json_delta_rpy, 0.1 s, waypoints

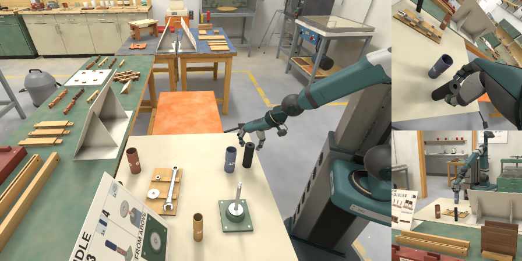R 45 -425 115, 0 0 -100, -7 -100 0, 46, tips 15 16 124, 21 77 126, 4 77 125. Base. Camera 762 -353 695, -74 -32 -59, -39 92 -1

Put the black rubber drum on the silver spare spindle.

{"arm": {"position": {"x": 0.0, "y": 0.0, "z": -12.0}, "rotation": {"roll": -0.2, "pitch": -0.2, "yaw": 0.2}, "grip": 0.39, "thumb": {"thumb_x": 0.0, "thumb_y": 4.0, "thumb_z": 0.0}, "index": {"index_x": 0.0, "index_y": -6.0, "index_z": 0.0}, "middle": {"middle_x": 0.0, "middle_y": -5.0, "middle_z": 0.0}}}
